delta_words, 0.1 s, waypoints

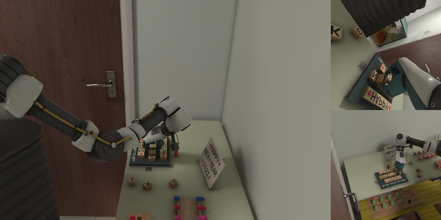R -38 700 987, 0 90 43, -100 -1 1, 12, tips 15 28 124, 15 65 125, 7 45 63, -10 43 56, -22 42 51. Base. Camera 1583, 1 46 89, 100 -2 0

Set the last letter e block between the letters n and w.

R left 2 down 2 away 1 tipnear 7 ccw 1 close 12t501513496i502487496m500500500r500499500l501499501 B499500500
